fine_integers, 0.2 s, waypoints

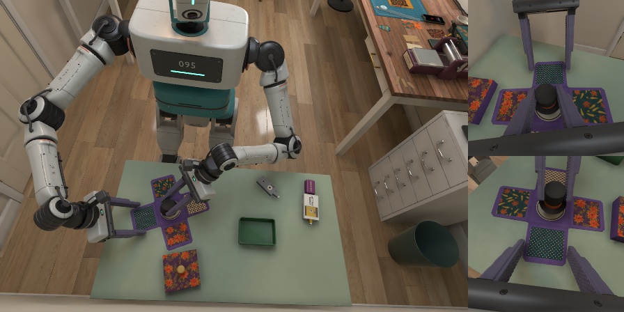R 525 -114 17, -23 51 -83, 91 40 0, 83. L 485 -22 53, 38 -61 -70, -85 -53 0, 38. Base. Camera 730 111 861, -49 7 -87, -6 99 11
52457,-11375,1666,-14235,-21869,-4360,8259,48504,-2246,5310,22661,-12556,9599,3816,0,0,0

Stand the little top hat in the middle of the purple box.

52457,-11373,1666,-14233,-21864,-4352,7983,48402,-2198,4660,22670,-12550,9598,3462,-20,2,-2
